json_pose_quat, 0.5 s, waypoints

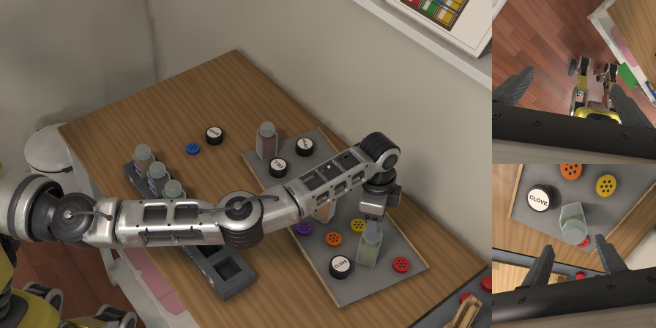R 318 -744 961, -1 -13 -99, 100 -6 0, 60. L 348 249 1169, 0 0 -100, 0 -100 0, 110. Base. Camera -479 -719 1973, 64 21 -74, 31 -95 0
{"right": {"position": [0.318, -0.744, 0.961], "rotation": [0.045, 0.726, 0.684, -0.051], "gripper": 0.060}, "left": {"position": [0.348, 0.249, 1.169], "rotation": [0.000, -1.000, -0.001, 0.000], "gripper": 0.110}, "base": [0.000, 0.000, 0.000]}

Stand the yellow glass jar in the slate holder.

{"right": {"position": [0.320, -0.743, 0.899], "rotation": [0.046, 0.719, 0.692, -0.050]}}
